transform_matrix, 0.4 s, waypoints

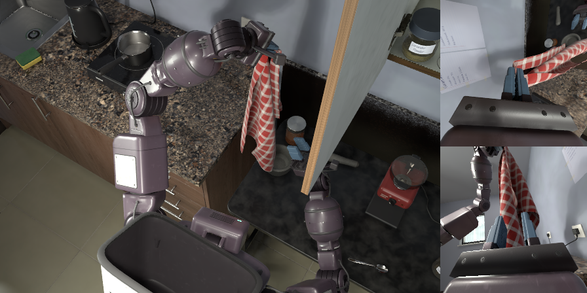R 685 -14 1109, 6 58 81, 100 -7 -2, 30. L 669 98 1519, 72 -26 -65, -61 22 -76, 3. Camera -91 -282 2383, 43 32 -85, 54 -84 -5
right matrix: -0.050 0.997 0.057 0.685 -0.813 -0.074 0.578 -0.014 0.580 -0.017 0.814 1.109; gripper: 0.030
left matrix: -0.336 -0.608 0.719 0.669 -0.942 0.219 -0.255 0.098 -0.002 -0.763 -0.646 1.519; gripper: 0.003

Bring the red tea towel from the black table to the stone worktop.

right matrix: 0.145 0.985 -0.092 0.724 -0.855 0.172 0.490 0.032 0.498 0.007 0.867 1.126
left matrix: -0.336 -0.608 0.719 0.669 -0.942 0.218 -0.256 0.097 -0.001 -0.763 -0.646 1.518; gripper: 0.000
